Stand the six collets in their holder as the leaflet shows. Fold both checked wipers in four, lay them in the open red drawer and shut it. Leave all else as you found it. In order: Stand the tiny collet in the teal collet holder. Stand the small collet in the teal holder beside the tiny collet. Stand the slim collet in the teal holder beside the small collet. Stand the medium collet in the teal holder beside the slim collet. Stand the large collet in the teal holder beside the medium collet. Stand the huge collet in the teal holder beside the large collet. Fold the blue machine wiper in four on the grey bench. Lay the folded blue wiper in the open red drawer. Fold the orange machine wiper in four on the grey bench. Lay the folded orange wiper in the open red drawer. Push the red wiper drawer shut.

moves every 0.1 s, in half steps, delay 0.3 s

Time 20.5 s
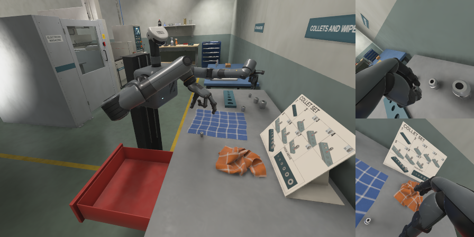C529 R529594435501600500587499451096t517487622i529606623m506607625r487540567e436572401 L642609560508599510444513418007t517465623i525440624m506444624r486458556e564588599

L464524604499474502500e455452557
L465526608499480502500e446450557
L467530605499484502500
L469532605498488500500
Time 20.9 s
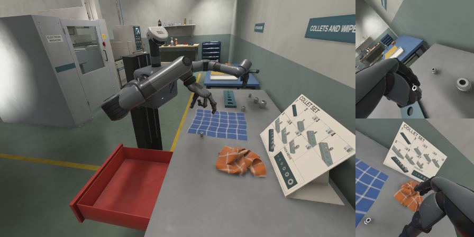C529 R529594435501600500587499451096t517487622i529606623m506607625r487540567e436572401 L633612580505599512467513406007t517465623i525440624m506444624r486457556e556574614

L473536604498492500500
L474538601
L476542601498500500500
L479546598496502501500
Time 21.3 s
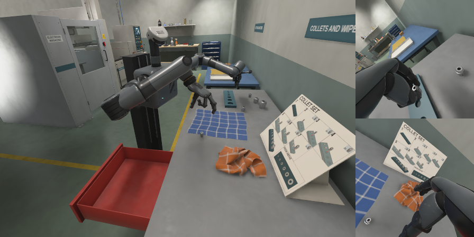C529 R529594435501600500587499451096t517487622i529606623m506607625r487540567e436572401 L625620606503599511480511403007t517465623i525440624m506444624r486457556e541560626

L482544585496504501500
L489540569498506500500
L491530548
L495520528500502500500
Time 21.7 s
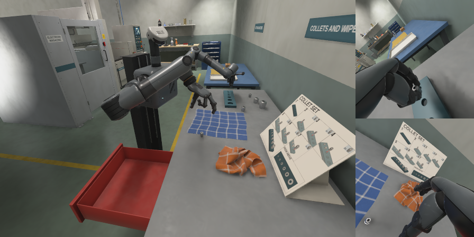C529 R529594435501600500587499451096t517487622i529606623m506607625r487540567e436572401 L621628624502600509480509402007t517465623i525440624m506444624r486457556e535551627

L499510513
hold
hold
hold
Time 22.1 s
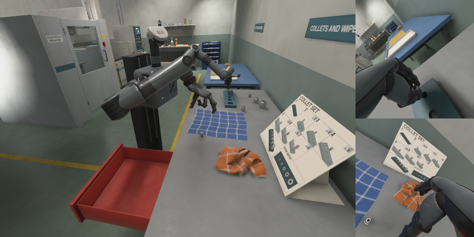C529 R529594435501600500587499451096t517487622i529606623m506607625r487540567e436572401 L619636636502600507477508403007t517465623i525440624m506444624r486457556e533548627

L500500498
L499502496
L500502494
L502504491
L502506491
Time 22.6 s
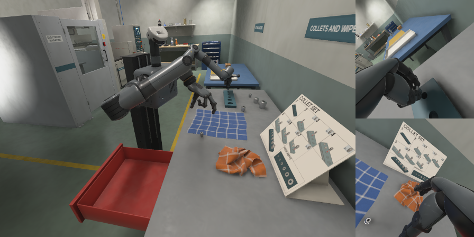C529 R529594435501600500587499451096t517487622i529606623m506607625r487540567e436572401 L619636636502600508477508403007t517465623i525440624m506444624r486457556e533548627

L500508492
L500510494
L500510498
L500510500
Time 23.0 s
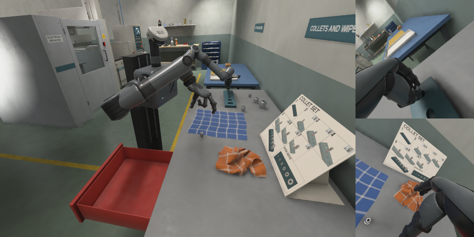C529 R529594435501600500587499451096t517487622i529606623m506607625r487540567e436572401 L619637634502600508477508403007t517465623i525440624m506444624r486457556e533550628

L500512500
L500512500
L500510500
L498508500
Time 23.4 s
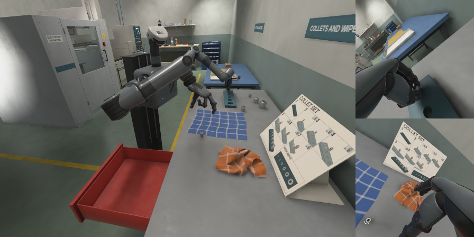C529 R529594435501600500587499451096t517487622i529606623m506607625r487540567e436572401 L619640633502600508477508403007t517465623i525440624m506444624r486457556e534552628

L500500500
Lt503489497i499509497
hold
hold
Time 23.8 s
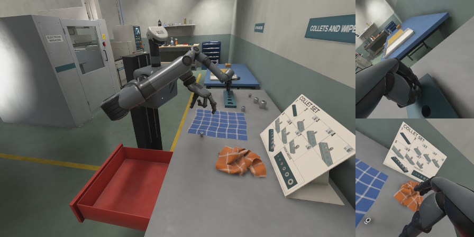C529 R529594435501600500587499451096t517487622i529606623m506607625r487540567e436572401 L619641633502600508477508403006t517465623i525440624m506444624r486457556e534552628

L498500500
hold
Lt501492498i500506498m500503499
Lt500498500i500501500m500501500
